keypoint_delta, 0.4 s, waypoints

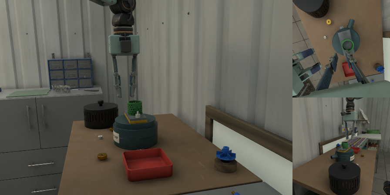R -73 132 822, 0 100 0, 98 0 22, 30. Camera 326, 0 19 98, 100 2 0

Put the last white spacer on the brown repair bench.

R540536478499501500500500499
